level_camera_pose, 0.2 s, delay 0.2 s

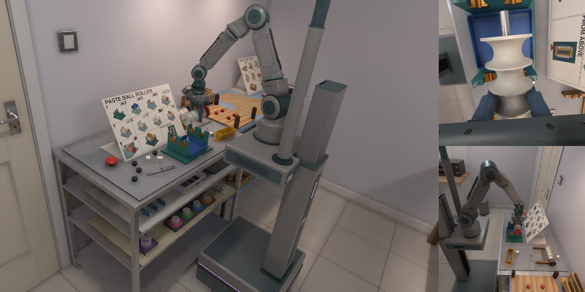R -48 616 1421, 0 100 0, -81 0 59, 41. Base. Camera 804, 6 48 88, 99 -12 0
R488654605500600500419500559041 B500500500

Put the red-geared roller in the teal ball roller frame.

R490661588500600500419500559002
